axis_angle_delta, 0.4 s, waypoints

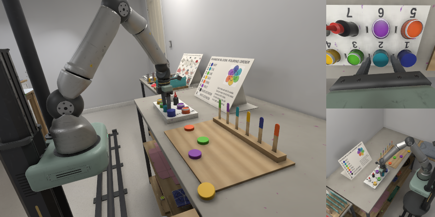R 473 241 59, 0 0 -100, 6 -100 0, 58. Base. Camera 208 -686 383, 24 91 -33, 95 -29 -11

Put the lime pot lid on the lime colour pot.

position: 0.0 -0.6 3.1; gripper: 6.2
base: 0.0 0.0 0.0
